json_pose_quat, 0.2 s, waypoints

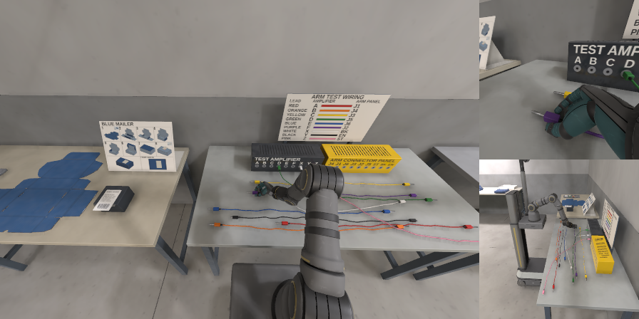R 539 84 12, -1 70 -71, 100 1 0, 12, tips 13 22 105, 13 57 105, 5 37 62. Base. Camera 22 161 760, 71 2 -70, 3 -100 0
{"arm": {"position": [0.539, 0.084, 0.012], "rotation": [0.271, -0.652, -0.656, -0.267], "gripper": 0.012, "thumb": [0.013, 0.022, 0.105], "index": [0.013, 0.057, 0.105], "middle": [0.005, 0.037, 0.062]}, "base": [0.000, 0.000, 0.000]}

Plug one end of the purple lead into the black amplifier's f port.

{"arm": {"gripper": 0.005, "thumb": [0.013, 0.027, 0.105], "index": [0.013, 0.052, 0.105], "middle": [0.005, 0.036, 0.062]}}
